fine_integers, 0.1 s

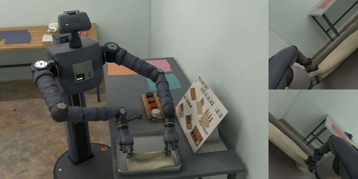R 616 -24 66, 25 -14 -96, 90 -34 28, 0, tips 11 39 123, 25 45 124, 6 53 124, -10 43 56, -22 42 51. L 717 148 58, 25 -14 -96, -74 61 -28, 0, tips 17 -34 124, 24 -48 125, 8 -47 126, -10 -43 56, -22 -42 51. Base. Camera 1489 -616 1070, -70 50 -50, 59 81 -1
61562,-2376,6639,23667,16306,1863,0,1137,3922,12347,2459,4492,12389,576,5323,12402,-974,4279,5616,-2192,4162,5077,71688,14750,5816,-12772,26643,-3517,0,1683,-3432,12447,2379,-4843,12514,780,-4720,12580,-1014,-4298,5581,-2203,-4216,5068,0,0,0

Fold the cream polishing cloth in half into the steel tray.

60419,-1684,5624,23600,16261,1900,0,1731,5814,11619,2034,3710,12044,540,4591,12058,-1067,4251,5570,-2150,4141,5101,70720,15295,5099,-12760,26571,-3682,0,1781,-5675,11624,1999,-3823,12133,437,-3673,11978,-1018,-4266,5582,-2137,-4133,5131,-1,0,-1
